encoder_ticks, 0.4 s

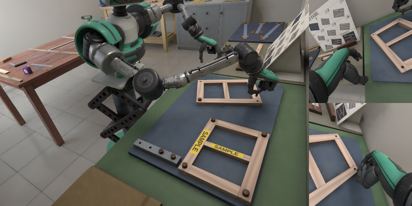R joints 75 22 -47 64 62 -70 -13, 688 -105 72, -1 0 -100, 76 65 -1, 4, tips 18 33 106, 18 59 109, 7 45 63, -10 43 56, -22 41 51. L joints 120 68 -114 137 52 -67 92, 460 164 92, 4 -18 -98, -98 -18 -1, 64, tips 15 -7 124, 24 -86 125, 7 -86 125, -10 -41 66, -21 -39 60. Torso joints 190. Base. Camera 603 -828 519, -38 73 -56, 92 37 -13
2903,2300,1514,2776,2749,1253,1895,4,18,33,106,18,59,109,7,45,63,-10,43,56,-22,41,51,3409,2825,755,3608,2640,1288,3097,64,15,-7,124,24,-86,125,7,-86,125,-10,-41,66,-21,-39,60,190,0,0,2048

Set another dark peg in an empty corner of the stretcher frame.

2900,2272,1503,2729,2737,1291,1875,0,18,38,104,20,50,104,7,44,63,-10,42,56,-21,41,51,3408,2826,754,3608,2640,1290,3096,64,16,-7,124,24,-86,125,7,-86,125,-10,-41,67,-21,-39,59,190,0,0,2048
